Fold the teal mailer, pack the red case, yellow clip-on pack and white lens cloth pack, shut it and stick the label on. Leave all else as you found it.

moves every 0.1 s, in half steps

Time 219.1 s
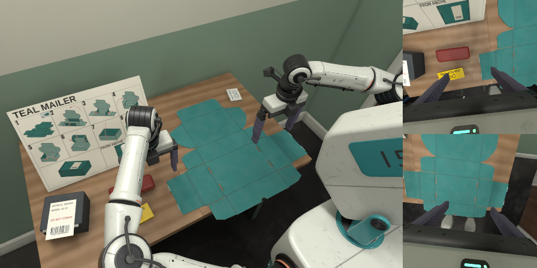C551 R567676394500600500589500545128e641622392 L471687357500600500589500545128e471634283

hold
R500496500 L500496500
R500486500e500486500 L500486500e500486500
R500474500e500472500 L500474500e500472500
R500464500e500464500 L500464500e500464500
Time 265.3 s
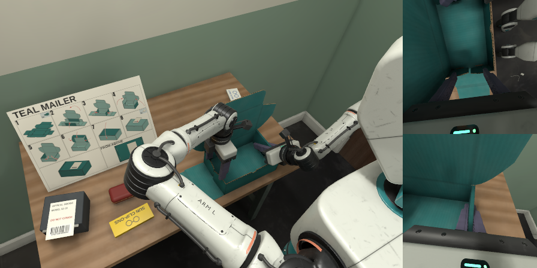C551 R566718414464564567588501547009e647640404 L522703376500600500546500411081e480612318

R499514508511500504510 L491496489502490493500
R500494506511500504506 L483460480507478486460
R500488506e493506498 L473454476511472485460
R501492507514502504481 L467474468511468488460
L460492466509468489460
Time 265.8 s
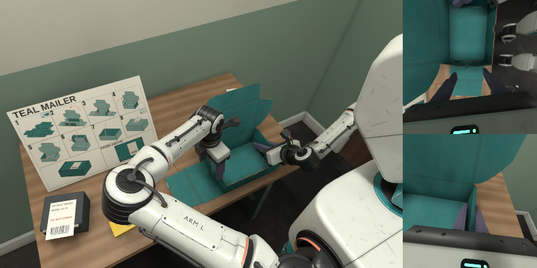C551 R565716414463563568588500548017e647640404 L517696371509599507561500420080e472611303

R502504506507500502500 L457496466509468489460e471504419
L460496466508468488460
L460498466508468488460
R502508506504502502500 L458500470508468488500
L459500475508468485500
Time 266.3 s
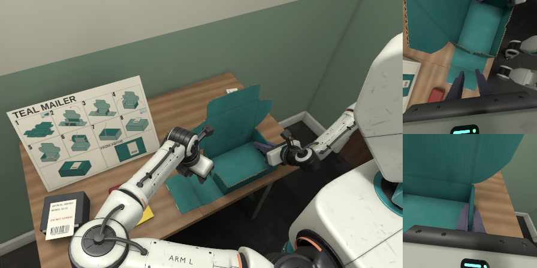C551 R565716414462562569588500548008e647640404 L504695361517596521584497446023e465615279

L462502478508468485500
L463504482507470483500
L467506487505470482500
L468510491505470482500
L466510495507472481500
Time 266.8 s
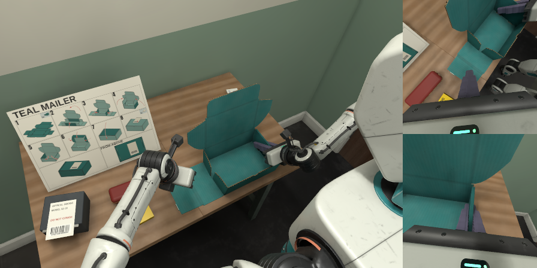C551 R565716414462562569588500548008e647640404 L494695356524591534595485473000e465621261

L466510495506472479500
L468512497506472479500
L469512498506472479500
L470512500506472479500
L471514504504472480500
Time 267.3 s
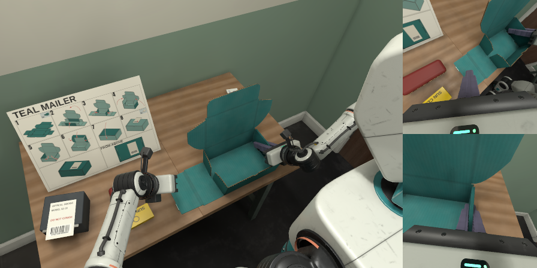C551 R565716414462562569588500548008e647640404 L485698356531583546594466497000e467625251

R504506507502502506500 L474518507504472480500
R504506507501502510500 L475522508503470479500
R504506507499502511500 L477524513501470480500
R502506506499500511500 L479524516500470482500
R502506506499500511500 L481526514501470480500
